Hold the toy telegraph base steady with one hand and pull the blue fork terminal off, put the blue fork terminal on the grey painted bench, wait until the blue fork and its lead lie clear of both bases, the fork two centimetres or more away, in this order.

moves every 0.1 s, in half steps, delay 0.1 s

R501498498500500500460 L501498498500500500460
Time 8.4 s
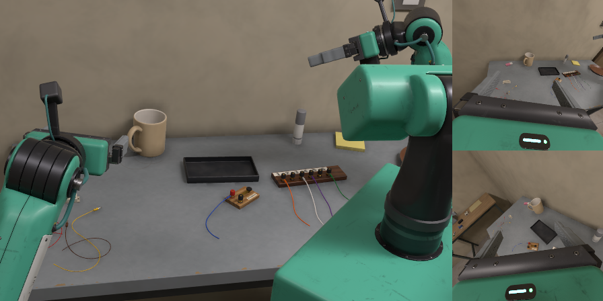C531 R560622552414546521535526590110e652678528 L459629464506531595600502493110e437680353

R495506497502496500460 L510504508498502500460
R485520498505488497460 L527510526494506501460
R473536500507478494477 L544520545489510505460
R467548500508472492500 L554526559487514505460
R464556497510468489500 L562532567485516506470
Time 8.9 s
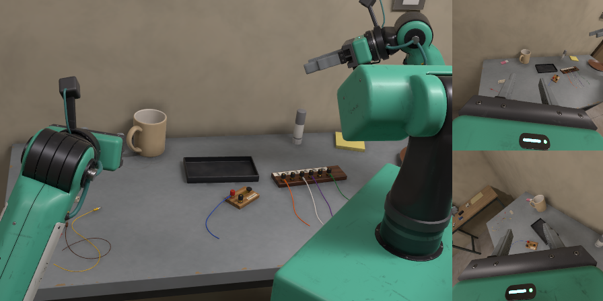C531 R555629553413549510523520595064e651680528 L467633474511538592599504486029e437678363

R463560493510468489500 L567536570483516506500
R465562490510466491500 L569540569484516508500
R467564490510466491500 L569542569483518506500
R466564488512466489500 L567544570483518506500
R468564485512466489500 L564548568483516506500
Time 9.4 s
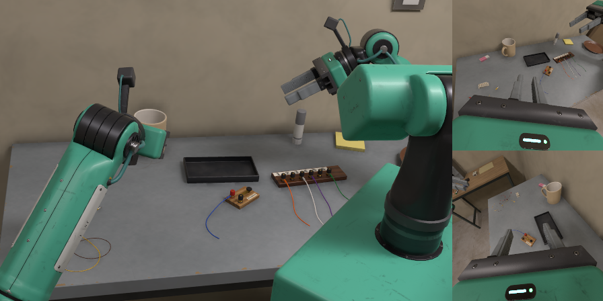C531 R546647551419557489493510599064e650680528 L485645494523553582595506470019e441674384

R471566483510466489500 L564552565484516508500
R473566484510466489500e499480511 L563556563483518506500
R475566482510466491500e497474513 L563558561483518506500
R474568480512466491500e492472516 L560562559483516506500
R478568477512466489500e486476518 L558568558483516506500
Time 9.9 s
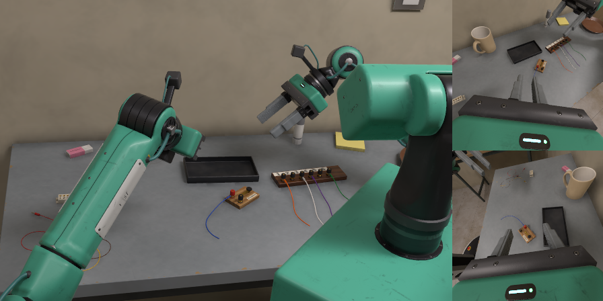C531 R538666547432567470463503593064e650675531 L501661511531567568589506454019e450671403

R480566478510466489500 L553572555483516506500
R480566476510464489500 L549576550483518506500e549504556
R482568476512466491500 L548580546484518508500e552508553
R482564476512468491500 L543580539485516508500
R486558477510470491500 L536576530487514505500
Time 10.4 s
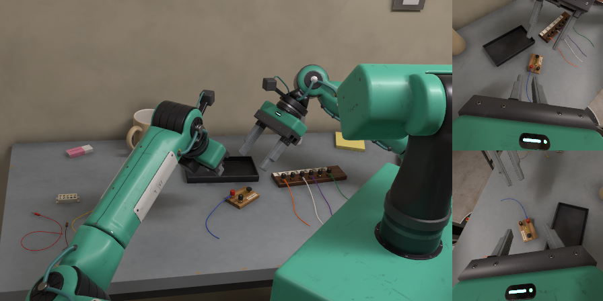C531 R533684542450576458436500576064e642675535 L514682525536578551580503440019e463672417

R488546478508474492500 L526566522489512505500
R491536482507480494500 L518552514491508504500
R495522489503488497500 L510532508495504503500
R499508494 L504512501498502500500
hold
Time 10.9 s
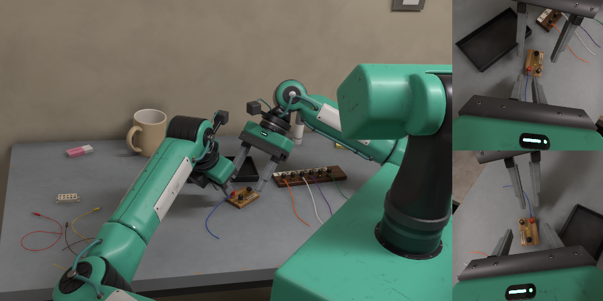C531 R531693539461580455424500565064e636679536 L519694530537583542575500434019e469673422

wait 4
R501496496 L501496496
hold
hold
R501498498 L501500498
R500512494 L504512501
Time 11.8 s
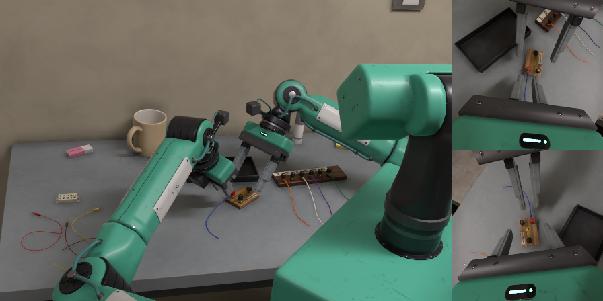C531 R531693539461580455425500566064e636679536 L519694529537583542575500434019e469673422

R498526490502502500500 L507526504
R495530489 L510532506
R493526487502502500492 L509528504
R493520489 L507520502500502502500
R496514493 L503514503
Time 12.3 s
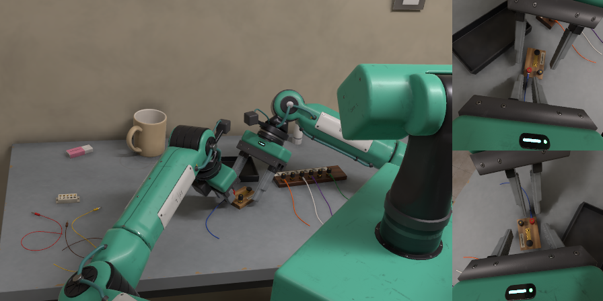C531 R529700537460581456426500567056e636681535 L521701531537583542575500434019e471676422

L502506501500500500500
R501500496
hold
R501498498500500500460
R500498500500500500460
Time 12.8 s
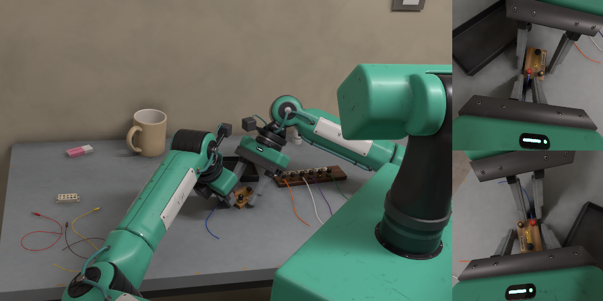C531 R529701536460581456426500567056e637681535 L521702532537583542575500434019e472677423

R500498498500500500460
R501498496500500500490
R501498498500500500490
R501498498500500500490
hold
